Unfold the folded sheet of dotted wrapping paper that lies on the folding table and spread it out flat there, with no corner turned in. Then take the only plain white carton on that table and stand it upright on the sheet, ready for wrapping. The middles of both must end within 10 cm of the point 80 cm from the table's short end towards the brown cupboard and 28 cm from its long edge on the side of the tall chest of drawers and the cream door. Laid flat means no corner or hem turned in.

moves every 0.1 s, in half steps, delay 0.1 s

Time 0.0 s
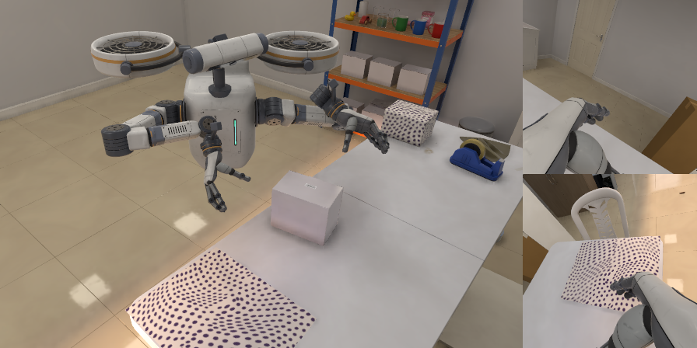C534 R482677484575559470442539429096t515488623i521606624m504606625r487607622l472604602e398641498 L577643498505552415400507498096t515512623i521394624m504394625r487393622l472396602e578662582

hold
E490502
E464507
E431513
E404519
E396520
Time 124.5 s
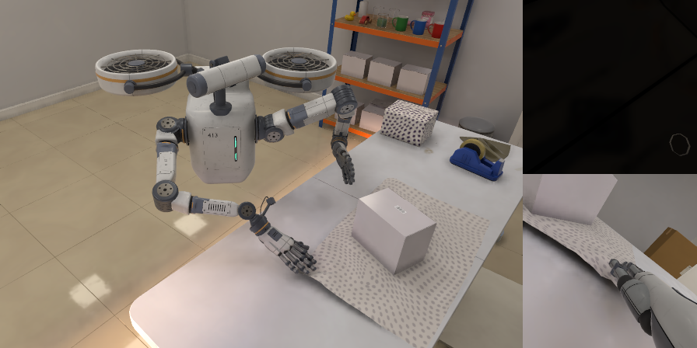C534 R524740476524596490578474442030t555604575i527643597m505654602r483642602l460621588e427692499 L563696553425507434434487574030t555396574i527356597m505346602r482355598l461379587e573638570

R463450510510500496500
R448450512513500494500
R439448513516500491500l500499500
R431448514517500490500
R431448514517498490500
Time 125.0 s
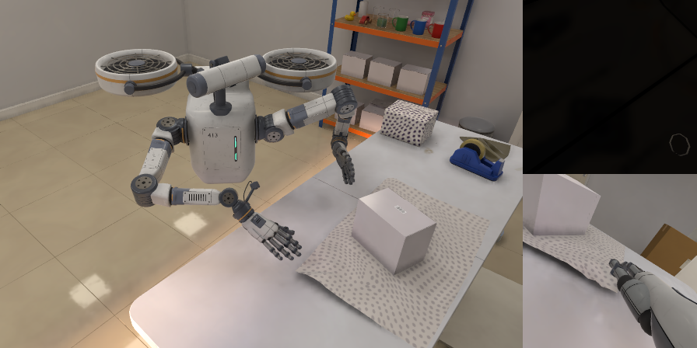C534 R510725480531595502576477439030t555604575i527643597m505654602r483642602l461619590e408683497 L563696553425507434434487574030t555396574i527356597m505346602r482355598l461379587e573638570

R429448514517498490500l499504495
R427448515519498488500
R430448515520500490500
R437452514517500490500
R460470509
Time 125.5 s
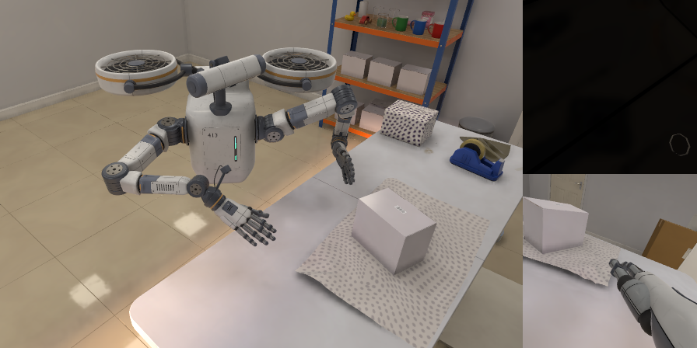C534 R492711485541590517573479435030t555604575i527643597m505654602r483642602l460620588e387676503 L563696553425507434434487574030t555396574i527356597m505346602r482355598l461379587e573638570

R486490502504498499500
hold
hold
L526492508509492495500e497494484
L552484515520484490500
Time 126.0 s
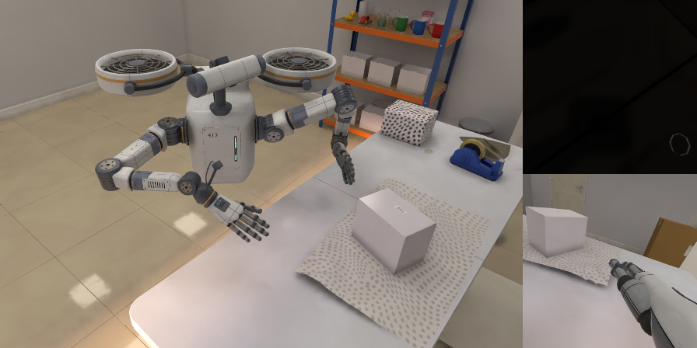C534 R490710485541589519574480436030t555604575i527643597m505654602r483642602l460621588e385675504 L565696553427510433432487572030t555396574i527356597m505346602r482355598l461379587e573638569

L563480519527480489500
L564482517527478489500
L564482517526478487500
L561482517526478487500
L561482517526478487500
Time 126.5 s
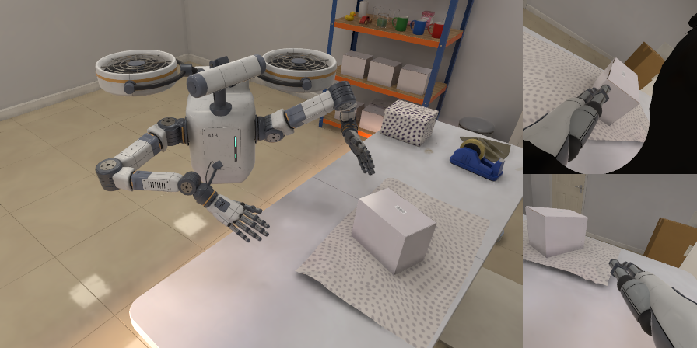C534 R490710485541589519574480436030t555604575i527643597m505654602r483642602l460621588e385675504 L584692558443535425418479553030t555396574i527356597m505346602r482355598l461379587e569631564

L563482516526478487500
L563482516525480488500
L562484514525480488500
L563484516527478489500
L564482514529478487500
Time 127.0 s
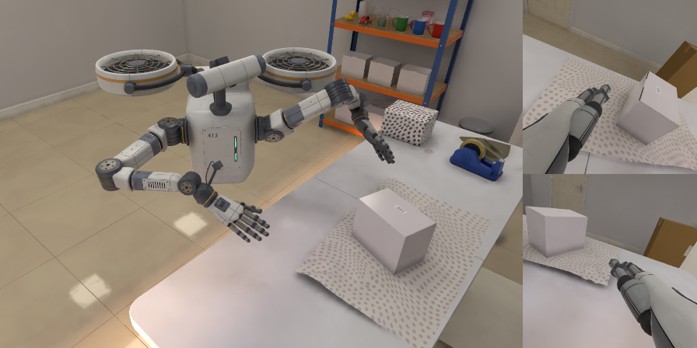C534 R490710485541589519574480436030t555604575i527643597m505654602r483642601l460621588e385675504 L600689562461556427408478533030t555396574i527356597m505346602r482355598l461379587e566628559

L563482513526480487500
L556484511523480487500
L535492509515488492500
L513498502506496497500
hold
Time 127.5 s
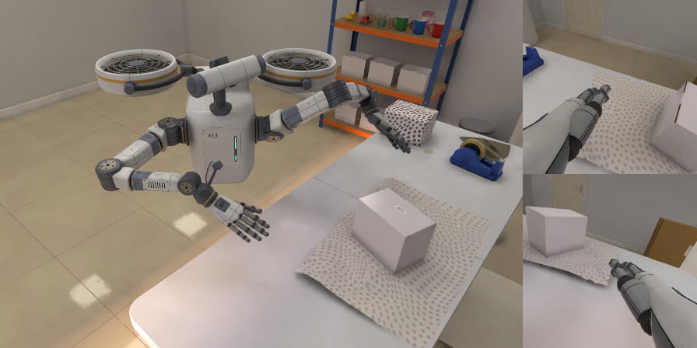C534 R490710485541589519574480436030t555604575i527643597m505654602r483642601l460621588e385675504 L614686566477573435403482514030t555396574i527356597m505346602r482355598l461379587e564626554

hold
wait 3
Rl500499500
hold
hold
Rl499504495
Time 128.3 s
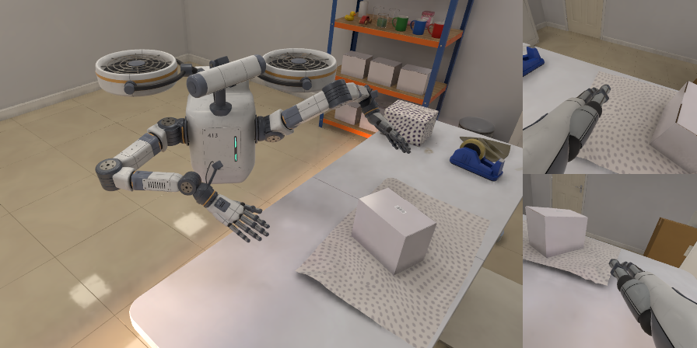C534 R490710485541589519574480436030t555604575i527643597m505654602r483642601l461618591e385675504 L614686566477573435403482514030t555396574i527356597m505346602r482355598l461379587e564626553

hold
hold
hold
hold
hold
hold
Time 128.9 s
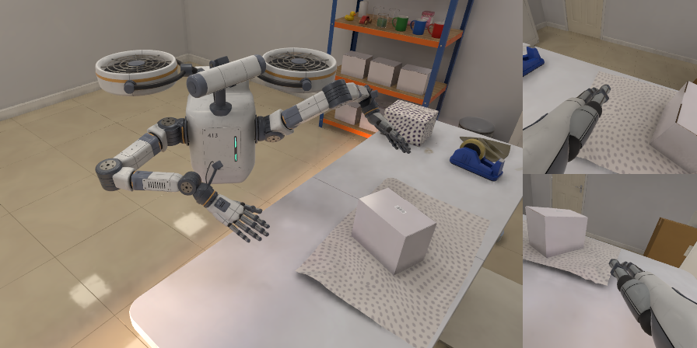C534 R490710485541589519574480436030t555604575i527643597m505654602r483642601l460620588e385675504 L614686566477573435403482514030t555396574i527356597m505346602r482355598l461379587e564626553

hold
hold
hold
hold
Rr500499500
Rr499503496
hold
Rl500502497
hold
Rr500503496
done
